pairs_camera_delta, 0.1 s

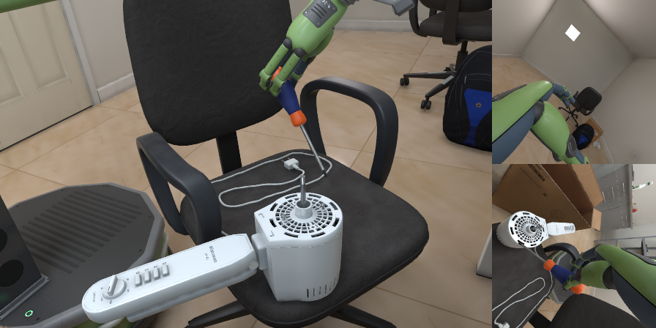R 79 -157 682, -20 38 91, -72 58 -39, 20, tips 27 49 145, 24 87 145, 6 82 146. L -295 -662 1097, 98 21 0, -13 62 -77, 118, tips 15 27 141, 23 -110 144, 6 -110 144. Camera 987, -10 -85 -52

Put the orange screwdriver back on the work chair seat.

R: position x=-6 y=+21 z=+33 rotation rx=-6.0 ry=-8.0 rz=-13.8 grip=-15 thumb thumb_x=+0 thumb_y=+40 thumb_z=-15 index index_x=-1 index_y=-23 index_z=-4 middle middle_x=+0 middle_y=-16 middle_z=-4 | L: position x=+0 y=+0 z=+0
